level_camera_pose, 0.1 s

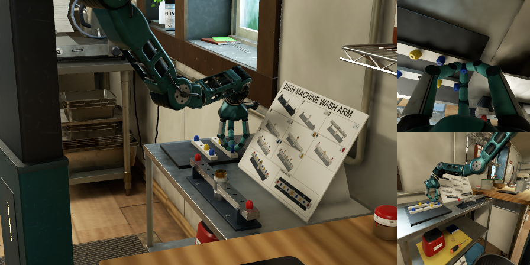R 114 573 1723, 0 100 1, 9 1 -100, 11, tips 0 -13 152, 12 7 152, -12 7 152. Base. Camera 621, 0 29 96, 100 -1 0
R529643681500600501509501400011t500500500i500500500m500500500 B500500500

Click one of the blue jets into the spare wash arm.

R529636676500600501504501400000t500514492i481489488m518490489
